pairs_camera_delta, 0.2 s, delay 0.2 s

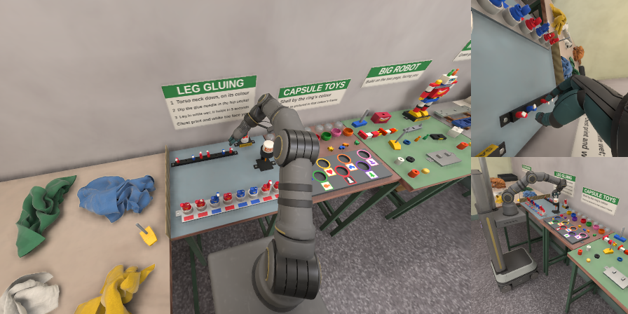R -4 -66 780, -30 39 87, -73 49 -47, 17, tips 13 19 104, 13 60 105, 6 36 62. Base. Head -15 48. Camera 1442, 0 -67 -74

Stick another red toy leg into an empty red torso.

position x=-16 y=+1 z=+36 rotation rx=+2.6 ry=-8.2 rz=-6.8 grip=+1 thumb thumb_x=+0 thumb_y=+0 thumb_z=+0 index index_x=+0 index_y=+0 index_z=+0 middle middle_x=+0 middle_y=+0 middle_z=+0 | base forward=+0 left=+0 turn_left=+0.0
